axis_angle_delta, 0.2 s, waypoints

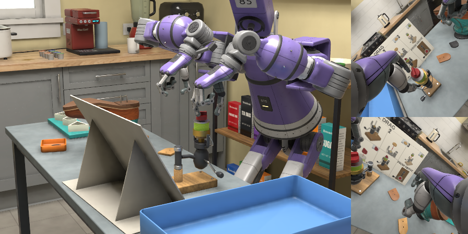R 523 -46 230, 0 0 -100, 94 -34 0, 28, tips 16 17 107, 16 77 108, 6 44 74, -10 40 66. L 606 152 225, 0 0 -100, -79 61 0, 24, tips 15 -20 124, 15 -75 125, 7 -43 74, -10 -41 66. Base. Camera 1777 1040 575, -74 -63 -24, -65 76 0

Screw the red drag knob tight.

right position: 0.0 0.0 0.0; gripper: 2.8; index: 0.0 0.0 0.0; middle: 0.0 0.0 0.0; ring: 0.0 0.0 0.0
left position: -0.7 -0.1 0.1; rotation: 0.12 0.16 0.98 0.3; gripper: 2.4; thumb: 0.0 0.1 0.0; index: 0.0 0.0 0.0; middle: 0.0 0.0 0.0; ring: 0.0 0.0 0.0
base: 0.0 0.0 0.0
